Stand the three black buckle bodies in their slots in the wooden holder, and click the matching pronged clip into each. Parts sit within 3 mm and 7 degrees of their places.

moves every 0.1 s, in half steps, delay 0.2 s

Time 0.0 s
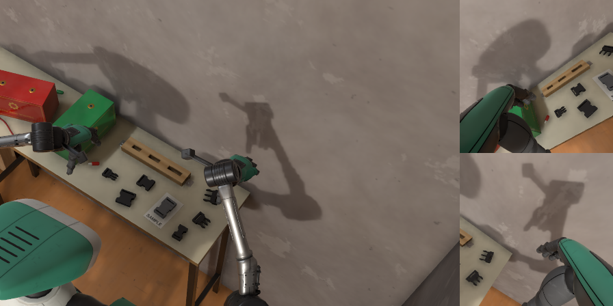C555 R532833464500600500552500586096t515488623i521606624m504606625r487607622l472604602e540836378 L430852493500600501449501414096t515512623i521394624m504394625r488393622l472396602e340841475

hold
Rm500498500
Ri498500500m500481499r500489501l500498501
Ri496500500m500456485r500458494l502476507
Ri495500500m502446462r502437467l506446496
Rm502461457r503452448l507440467
Ri498500500m502485471l504464455
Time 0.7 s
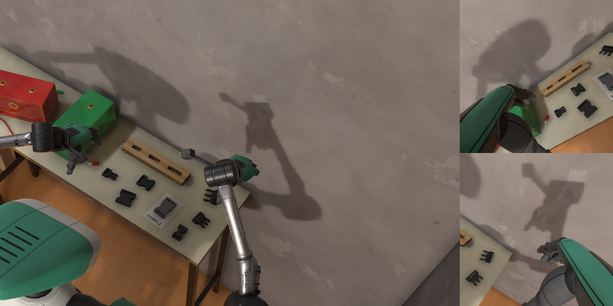C555 R532833464500600500552500586085t515488623i518605624m504570616r487574619l473587608e540836378 L430852493500600501449501414096t515512623i521394624m504394625r488393622l472396602e340841475

Rm501496488l501491467
Rm500499494l500501488
Rm500500496r500501495l501501495
Rl501501497
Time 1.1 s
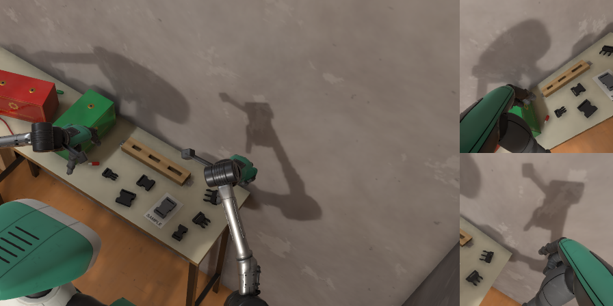C555 R532833464500600500552500586072t515488623i515605624m506543578r490540571l478538564e540836378 L430852493500600501449501414096t515512623i521394624m504394625r488393622l472396602e340841475

Rr500500498 Li501500500r500511501l500502501
Rr500500499l500500499 Li502500500m501500500r500542494l502524507
Li502500500m502500500r502563467l506554496
Lr503548448l507560467
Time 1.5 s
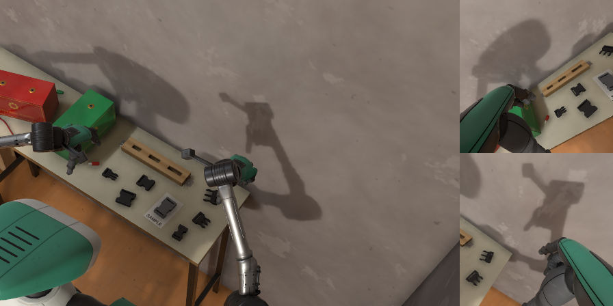C555 R532833464500600500552500586072t515488623i515606624m506544575r490540567l479539560e540836378 L430852493500600501449501414096t515512623i522395624m504394625r487402622l472398604e340841475

Ll504536455
Ll501509467
Ll500499486
Lr500500495l501499494
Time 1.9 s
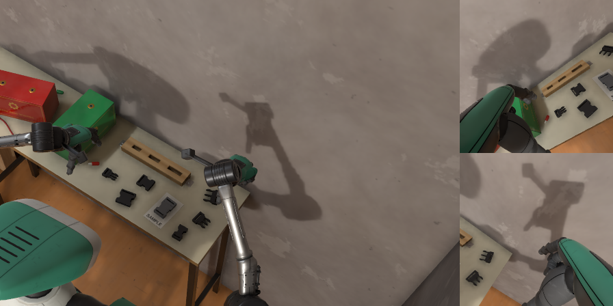C555 R532833464500600500552500586072t515488623i515606624m506544575r490540566l479539560e540836378 L430852493500600501449501414096t515512623i523394624m506394625r490460572l479463569e340841475

R498500500
R491504505501500504500 Lr500500498
R480508513505498511500 Lr500500499
R468514524508496517500e497508506
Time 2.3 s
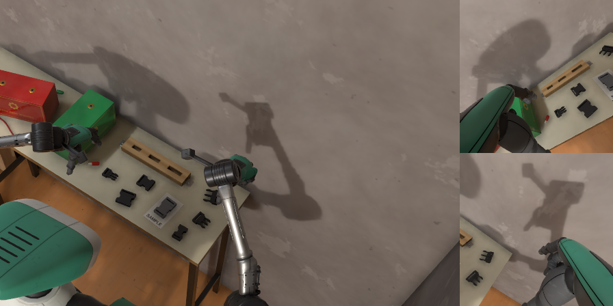C555 R532833464500600500552500586072t515488623i515606624m506544575r490540566l479539560e540837378 L430852493500600501449501414096t515512623i523394624m506394625r490460566l479461560e340841475

R453522532509496523500e497508506
R436526537509494534500e497512508
R421528543512494544500e494518511
R407528545511496552500e494522513
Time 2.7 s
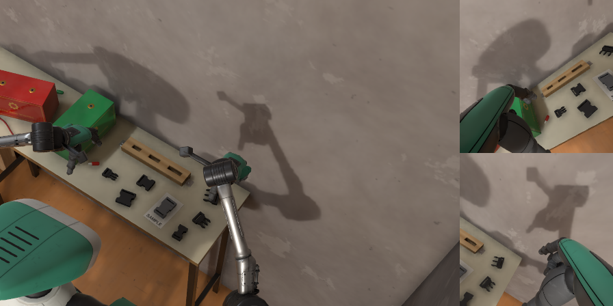C555 R524837469487599505550502587072t515488623i515606624m506544575r490540566l479539560e539839380 L430852493500600501449501414096t515512623i523394624m506394625r490460566l479461559e340841475

R392524547509498562500e492524515
R379518544508500574500e490530515
R371508540504504585500e488534514
R368500536497508596500e488538514
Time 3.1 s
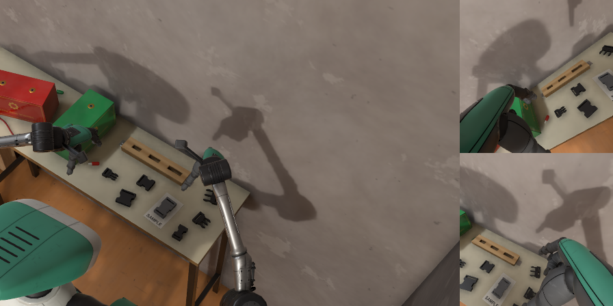C555 R503842479450586511544514589072t515488623i515606624m506544575r490540566l479539560e538843383 L430853493500600501449501414096t515512623i523394624m506394625r490460566l479461559e340841475

R372488534487512607500e486540516
R382474534478514616500e482542516 L500498500
R400462534469516623500e480546515
R422460536458520629500e478550513
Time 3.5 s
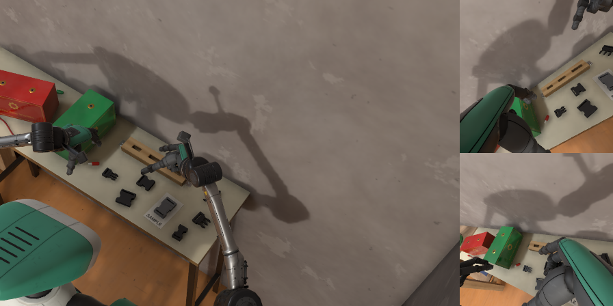C555 R475839487408536514530544585072t515488623i515606624m506544575r490540566l479539560e535851387 L430853493500600501449501414096t515512623i523394624m506394625r490460566l479461559e340841475

R447464543447522636500e476552511
R474476553436522642500e472552510
R503498563425522645500e468554510
R523522568422524640500e467554507
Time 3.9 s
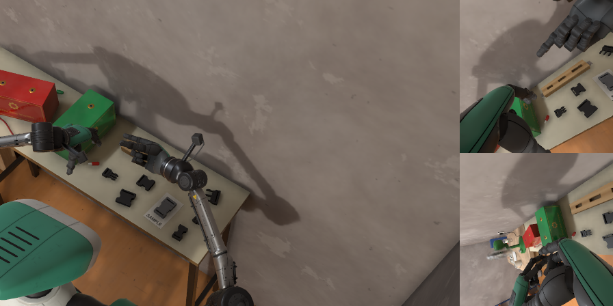C555 R460828496415456529483575564072t515488623i515606624m506544575r490540566l479539560e530860390 L430852493500600501449501414096t515512623i523394624m506394625r490460566l479461559e340841475

R535532566429526629500e469544508
R543530556444530613500
R548534547450534600500
R546550535451536592500e480516511
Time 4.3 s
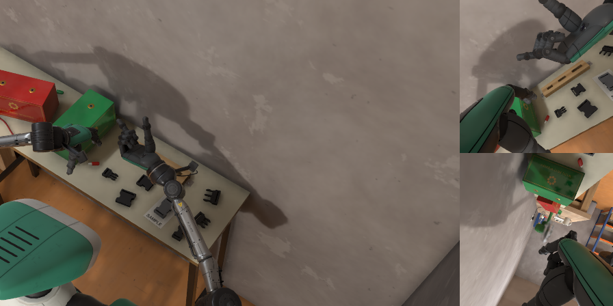C555 R468831511485430569425554538072t515488623i515606624m506544575r490540566l479539560e524869392 L430852493500600501449501414096t515512623i523394624m506394625r490460566l479461559e340841475

R545568525449538588500
R548580515445538589500
R564570505442538593500
R570554494444534593500e505488509
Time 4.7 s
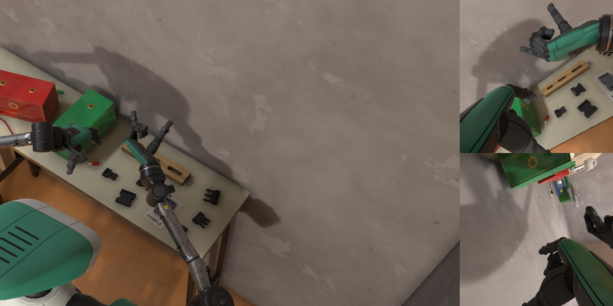C555 R480843518541465585413514548072t515488623i515606624m506544575r490540566l479539560e519872394 L430852493500600501449501414096t515512623i523394624m506394625r490460566l479461559e340841475

R563542481449532590500e509482505
R545540470450528584500e509484505
R524538461451524578500e505486505
R506536454452520570500e505488505
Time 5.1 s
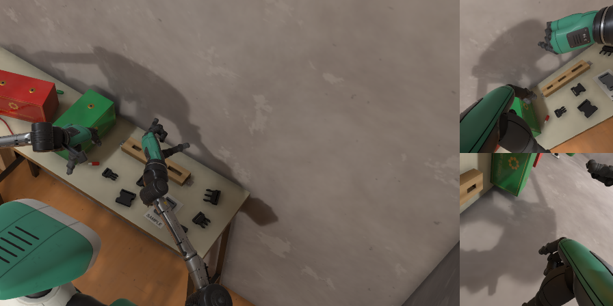C555 R493857516561531573429483568072t515488623i515606624m506544575r490540566l479539560e520870395 L430852493500600501449501414096t515512623i523394624m506394625r490460566l479461559e340841475

R493526449453516564500e506486503
R484520443453512558500e506488503
R478512440457510550500e506488503
R476508440458506543500e504490503
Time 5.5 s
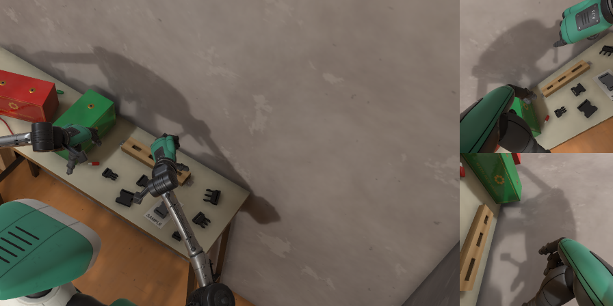C555 R493866505542578547449477583072t515488623i515606624m506544575r490540566l479539560e522868395 L430852493500600501449501414096t515512623i523394624m506394625r490460566l479461559e340841475

R474500442460504537500e503490505
R476496444465502531500e503490505
R477494450470502526500e504492503
R482492457475500523500
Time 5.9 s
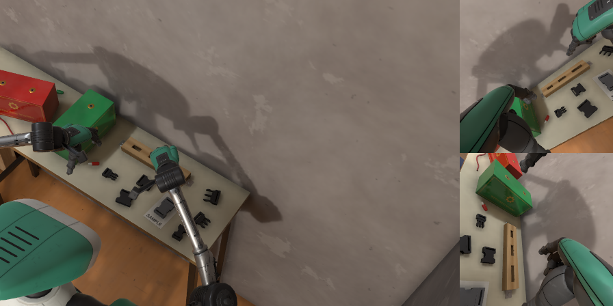C555 R487868492517596521458488590072t515488623i515606624m506544575r490540566l479539560e523866396 L430852493500600501449501414096t515512623i523394624m506394625r490460566l479461559e340841475

R485490464479498517500
R488492470482498512500
R491494479487498508500
R496496487493500505500
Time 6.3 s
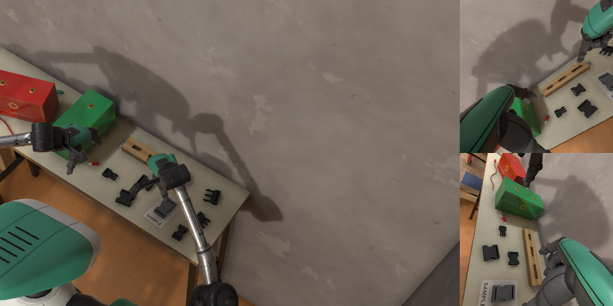C555 R483867483503600505459497591072t515488623i515606624m506544575r490540566l479539560e523865396 L430852493500600501449501414096t515512623i523394624m506394625r490460566l479461559e340841475

hold
hold
hold
R493506505500484500500t500505501i500495501
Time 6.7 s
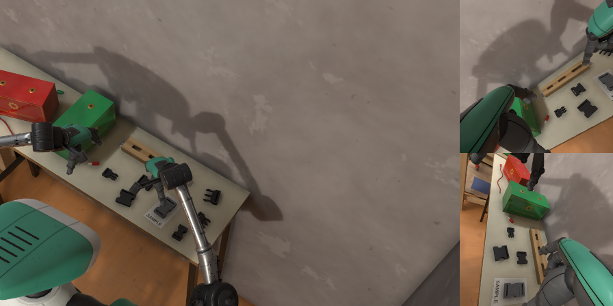C555 R482866480500600501459499591072t515488623i515606624m506544575r490540566l479539560e523865396 L430852493500600501449501414096t515512623i523394624m506394625r490460566l479461559e340841475

R482514514500468500500t500511502i500489502
R464532525500456500500t500508501
R450550537500452500500t500505500i500495500
R439564546502452500500t500499500i500499500
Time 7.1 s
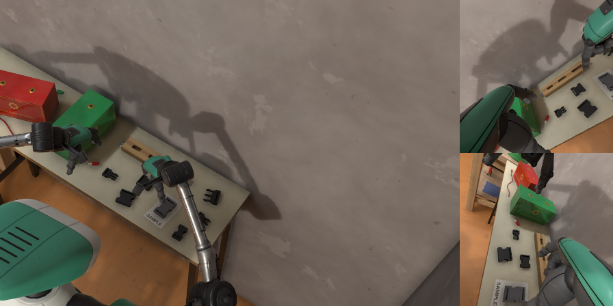C555 R479870483500600500443500582058t515497625i515596626m506544575r490540566l479539560e521865398 L430852493500600501449501414096t515512623i523394624m506394625r490460566l479461559e340841475

R434572549502454500500t500509501i500491501m500500498r500500499l500500499
R437578546502456500500t500502500i500499500m500500499r499500500l500501500
R444576541502458502500t500506501i500494501r500500499l500500499
R459568533502462500500t500497499i500504499m500500501r500500501l500500501
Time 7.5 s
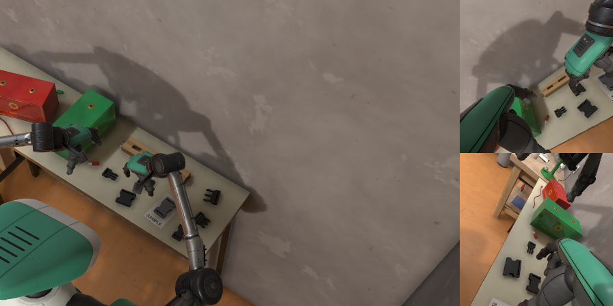C555 R466884492500600500419500559049t515502625i515590626m506544573r490540565l479539559e510867407 L430852493500600501449501414096t515512623i523394624m506394625r490460566l479461559e340841475

R471558522502468500500t500498499
R484546512502478500500
R491536505502486500500
R498520502500492500500l500500499
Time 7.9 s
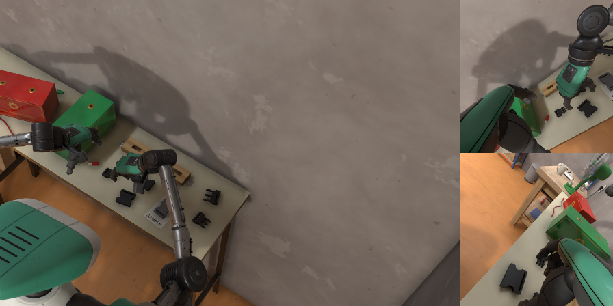C555 R459897497499600500408499539053t515500624i515593625m506544574r490540566l478539560e502867412 L430852493500600501449501414096t515512623i523394624m506394625r490460566l479461559e340841475

hold
hold
hold
hold
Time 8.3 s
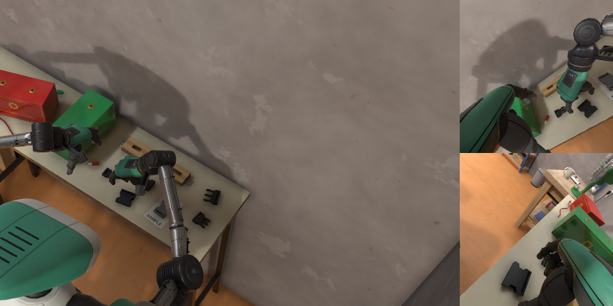C555 R459899498499600500406499535054t515500624i515594625m506544574r490540566l478539559e501867413 L430852493500600501449501414096t515512623i523394624m506394625r490460566l479461559e340841475

R503516496502502500500t500504500i500496500
R505530495t500506500i500494500
R505534495t500506500i500494500
R502526498500502500500t500502500i500498500
R502522500t500510500i500490500m500500499r500500498l501500499
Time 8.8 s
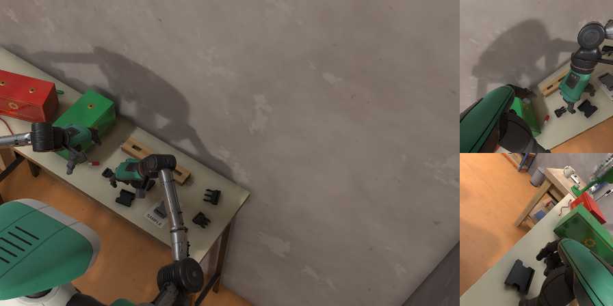C555 R460904497499600501407499536046t515505624i515588625m506544574r490540566l478539559e501870411 L430852493500600501449501414096t515512623i523394624m506394625r490460566l479461559e340841475

R500520500t500502500i500498500m500499500r500500499l501500500
R500516500t500507500i500493500m500500499
R500512500t500498500i500503500m500500501r500500501l500500501
hold
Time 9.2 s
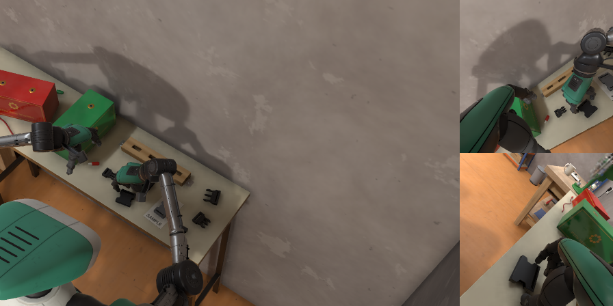C555 R460908497499600501407499537037t515511624i515582625m506543574r490540565l479539559e501871410 L430852493500600501449501414096t515512623i523394624m506394625r490460566l479461559e340841475

Rt500496500
hold
Rt500496500
hold
R500506498t499496500
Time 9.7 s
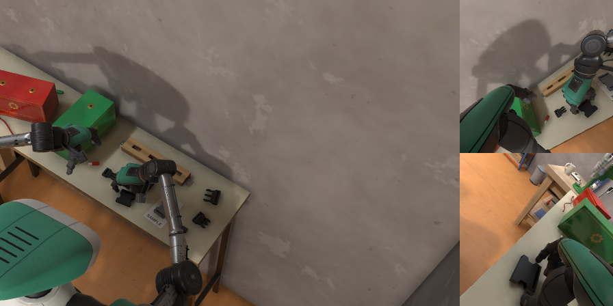C555 R460909497499600501407499537040t515509624i515585625m506543575r490540566l479539560e501871411 L430852493500600501449501414096t515512623i523394624m506394625r490460566l479461559e340841475

R500508498
hold
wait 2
R502504500t500505500i500495500
R502502500
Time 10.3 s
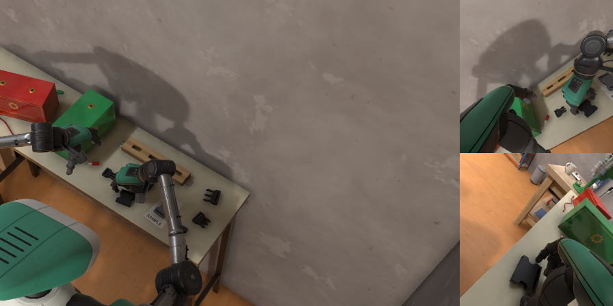C555 R459909497499600501407499537041t515508624i515585625m506543575r490540566l479539560e500871411 L430852493500600501449501414096t515512623i523394624m506394625r490460566l479461559e340841475

Rt500505500i500495500
Rt500505500i500495500
Ri500495500
R500502498t500505500i500495500
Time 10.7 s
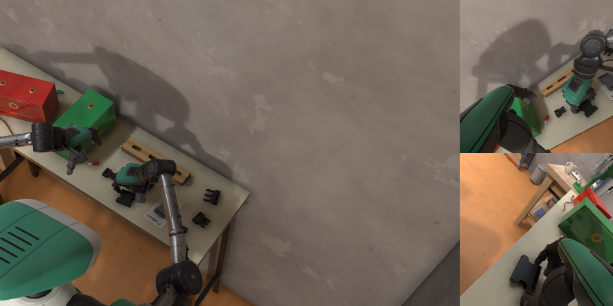C555 R460909497499600501407499537036t515510624i515578625m506543575r490540566l479539560e501871411 L430852493500600501449501414096t515512623i523394624m506394625r490460566l479461559e340841475

Rt500505500i500495500
Rt500505500i500495500
Rt500501500i500499500
Rt500508500i500495499m500500499r500500499l500500499
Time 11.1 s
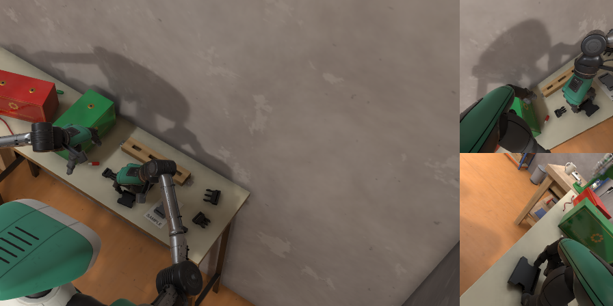C555 R460909497499600501407499537032t515512624i515573626m506543575r490540566l479539560e501871410 L430852493500600501449501414096t515512623i523394624m506394625r490460566l479461559e340841475

R500500500t501514499i501489498m500500497r500500497l501500497 L500498500502502500500t500497501i500506501m500503500
R500484500500500502500t501518498i501485497 L505492497508508497500t500492501i500511501m500508500
R500466500495504505500m500500497r500500497l501501497 L511482493515514494500t500488501i501514500m500512500
R502440502484510514500t501518497i502484496m500500497r500500497 L524468487521520493500t500488500i501512500m500512500
R506422503472518524500i502483496m500500497r500500497l500500498 L535452483523522493500t500489500i500512500m500512500
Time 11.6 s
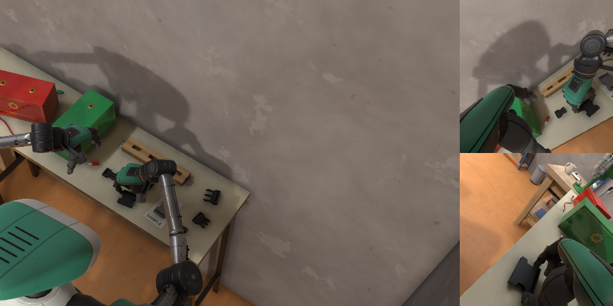C555 R460907497499600500407499537029t515514624i515573625m506543572r490540563l479539557e501870411 L431851493501600504446504416089t515506624i523404625m506400625r490460566l479461559e339841475

R509400505463524531500t501517498m500500497r500500497l500500498 L545440480523522493500t500488500i500513500m500512500
R514390504459528535500m500500497r500500497l500500498 L553436481521522493500t500486500i500511500m500512500
R512382502457528534500e504436527 L555436482521522491500t500489500i500505500m500511500
R512380502457528534500m500500497r500501498l500501498e511434520 L553440481521520491500t500497500i500502500m500505500
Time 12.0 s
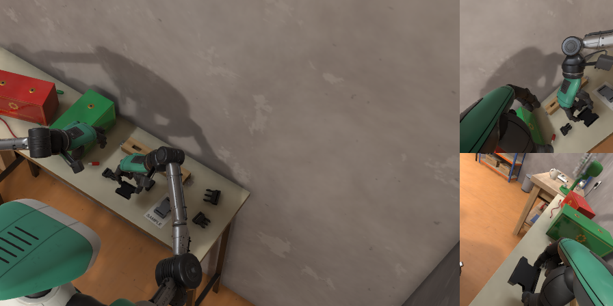C555 R460890497480596482414492550029t515514624i514572625m506544568r490540560l479540554e500862416 L439841490508598519435520427057t515491624i524421625m506416625r490460566l479461559e346839479

R512380500457528534500e510442516 L545448484519518493500t500498500m500503500
R510388497457528536500e505460509 L540460489517518494500t500498500i500503500
R509398495457528536500m500501498r499501499l500501499 L533472495517516494500t500489498i499507499m500506498r500499498l500499498
R507410493457528534500 L527484498517514494500t500498500i500501500m500501500r500499500l500499500
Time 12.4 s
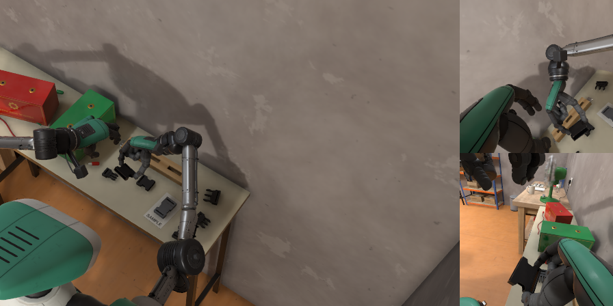C555 R462865496452579462429490569029t515514624i514572625m506544565r490541558l478541552e501851419 L449830487516594531427532440044t515483624i524424625m506424625r490460566l479461559e355837482

R505430493462524529500 L518496499513512494500t500502500i500497500r500500501l500500501
R503448492468520526500t500517497r500501499 L512504502511510495500
R499464492477516519500 L506504503506506497500
R497474492484510514500
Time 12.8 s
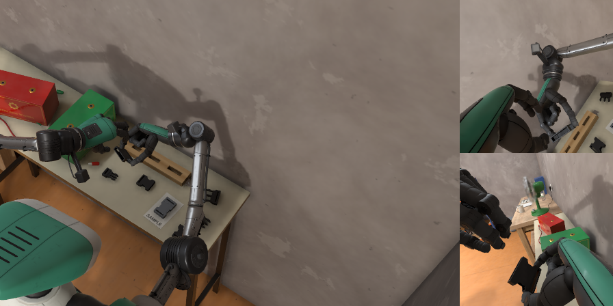C555 R462847495429553454445497583030t515514624i514572625m506545563r490542557l478542551e504850418 L455827487523589539423541452040t515480624i524426625m506426625r490460566l479461559e355838482

R499486496491506507500
R500496498495502503500
hold
hold
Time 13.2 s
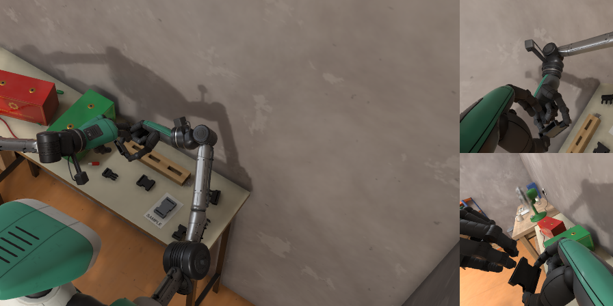C555 R462842494421542455451501587030t514514624i514572625m506545563r490542556l478542551e505853417 L455827487524588540422542454042t515482624i524425625m506425625r490460566l479461560e355838482

L500512500501500496500t500498500i500502500m500503500
L500524502501500492500t500495500i500504500m500505500
L501532506501500492500i500504500
L505528511t500496500i500504500m500505500
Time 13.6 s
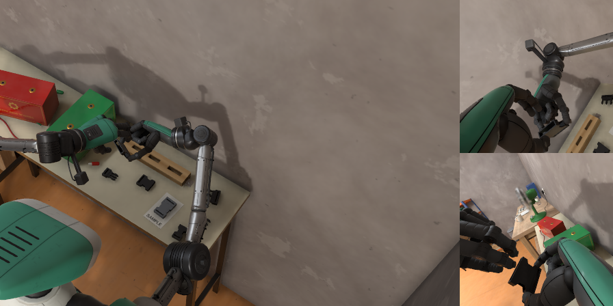C555 R462842494421542455450501587030t514514624i514572625m506545563r490542556l478542551e505853417 L455829488526588541423544454039t515481624i524426625m506427625r490460566l479461560e353840481

L507524511t500497500i500504500m500505500
L507516507t500497500i500504500m501505500
L504508503t500497500i500504500m501505500
Lt500497500i500504500m500505500
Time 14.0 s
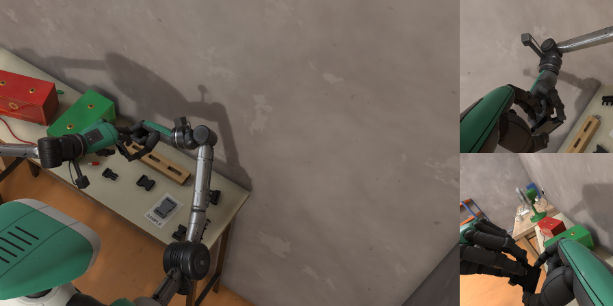C555 R462842494421542455450501587030t514514624i514572625m506545563r490542556l478542551e505853417 L456834490528587541424546454028t515476624i524431625m506434625r490460566l479461560e351843480

Lt500496500i500504500m500505500
Lt500496500i500504500m500505500
Lt500496500i500504500m500505500
Lt499496500i500504500m500505500
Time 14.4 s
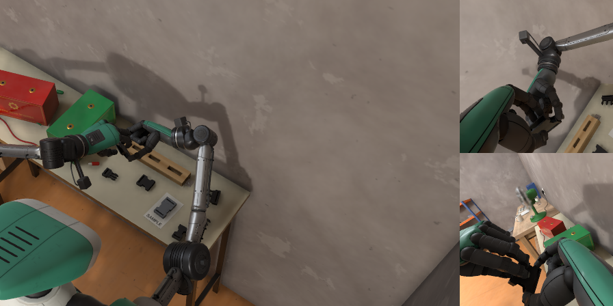C555 R462842494421542455450501587030t514514624i514572625m506545563r490542556l478542551e505853417 L456835490528587541424546454018t516472624i524436625m506440625r490460566l479461560e351843480

Lt499496500i500504500m500506500
Lt500501500i500504500m500501499
Li500505500
Li500505500
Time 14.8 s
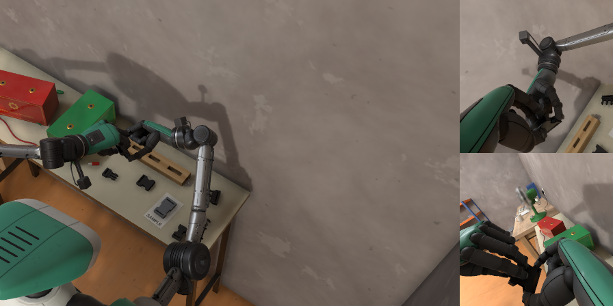C555 R462842494421542455450501587029t514514624i514573625m506545563r490542556l478542551e505853417 L456835490528587541424546454011t515469625i524441625m507445626r490460566l479461560e351843480

Rt501513499i502487498 Li500505500
Rt500504500i501496500 Lt500496499i500501499
R502498502t500499500i500501500 Lt501489497i499503498m499504498r500500498l500500498
R506498503t500499500 L498496500t501483495i498505497m499506497r500500497
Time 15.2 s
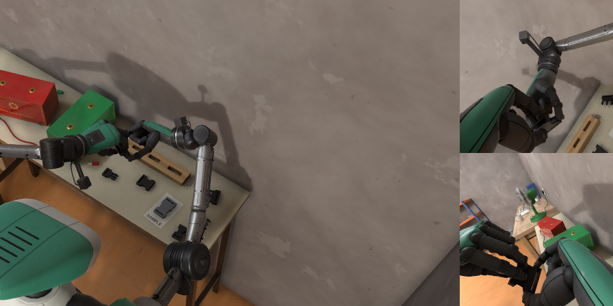C555 R462842494421542455450501587030t514514624i515573625m506545563r490542556l478542551e505853417 L456835490528587541424546454011t515471624i524446626m507444625r490460566l479461560e351843480

R509498505t500499500i499502500 L496492497i498508497m499507497l501500497
R517500508t500498500i500502500 L491482495r500500497
R523498509502500498500t500495500i500507500m500500502r500499501l500499501 L489474494r500500497l501499497
R525502491507498493500t501492500i501511500m500499506r500497503l500500503 L491480495r500500497
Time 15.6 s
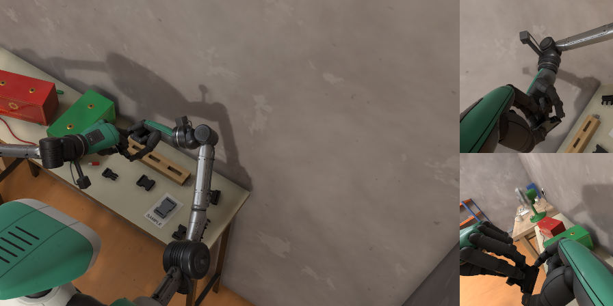C555 R463842495421542455450501587033t514512624i514575626m506545563r490542556l478542551e504851418 L456834490528587541424546454007t515467624i524445625m506445624r491460564l479461557e351842480

R525508469514494486500t501496500m500500506r500499506l500499503 Lr500500497l500500498
R526524447526488475500t501499500m500500506r500499505l501498506e552526459 L500498498r499500497l500500498
R528538433535484467500m500500505e569524443 L502498500500498502500e502492502
R531556422540482461500t500501500m500499504r500500502l500500503e572534431 L509496507495492507500r500499498l500499498
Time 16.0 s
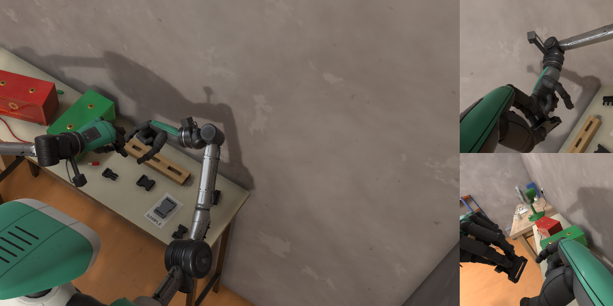C555 R468844492426550456448499585044t514506624i515586626m506544569r490540561l478541554e510852414 L454831489528587541424546454007t515467624i524445625m506445625r491460560l479460554e351841480

R536566416542482459500r500500502l500500502e563544422 L520500517490484513500
R540580417540482461500m500500501r500500502e556550415 L544532532486480516500
R542584419540482461500r500500502 L564564547485478518500r499499499l500499499
R541592423540480461500 L575588555485478518500
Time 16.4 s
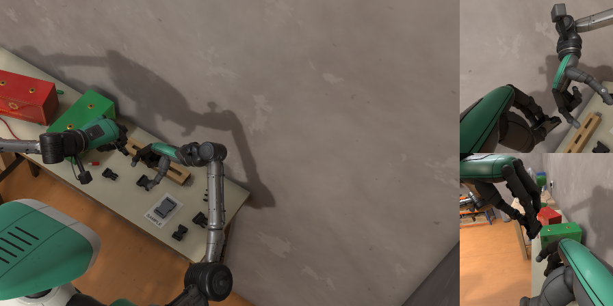C555 R476856476449579467437491577043t515507624i515586626m506543574r490540564l478539559e523861399 L457831491520590538425539447007t515467624i524445625m506445625r490459558l479459552e360839483

R542592431540480461500 L575592555488480514500
R543596439540482461500 L573596553490482513500r500499499
R543596452542482461500 L571598552492484513500e571520496
R543590468540482461500 L570602550492484513500e572518492
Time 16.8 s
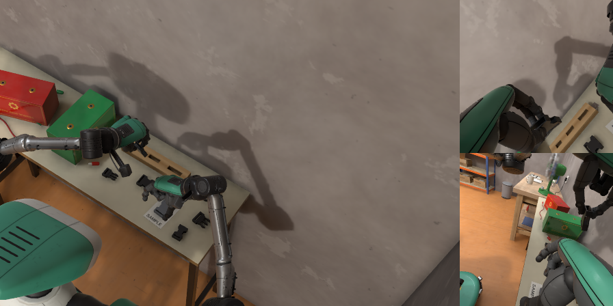C555 R485876462476596487425490566043t515507624i515586626m506543574r490540566l478539559e531869379 L471849502504595530430524433007t515467624i524445625m506445625r490459557l478458551e377843484

R540578485538484463500 L568604550490484511500
R532560501530486470500 L564604547490484511500
R525544512523490477500 L559600543490484513500
R520532519516494484500 L546586535490484511500
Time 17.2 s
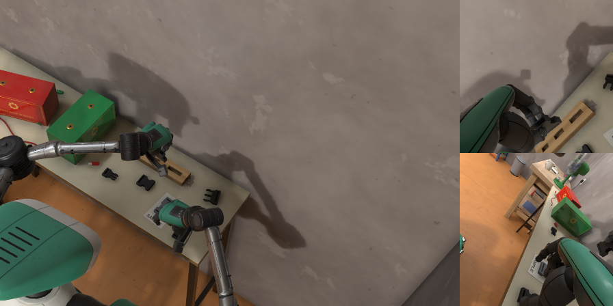C555 R495893458503599513416496554043t515507624i515586626m506543574r490540566l478539559e533872363 L485869512492597522437512424007t515467624i524445625m506445625r490458556l478458551e392847482

R517524521509496491500 L533572525493486509500
R510514516 L520556515495490505500
L511544508497494504500
L503524505
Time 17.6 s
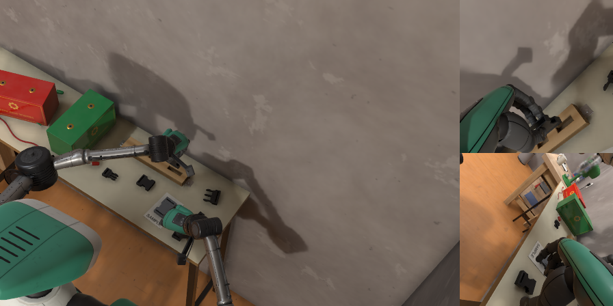C555 R500900462512597523413499550043t515507624i515586626m506543574r490540566l478539559e532873363 L493886518481597514445501417007t515467624i524445625m506445625r490458556l478458551e405850477

hold
L500500500
hold
R500502498t500502500i500498500
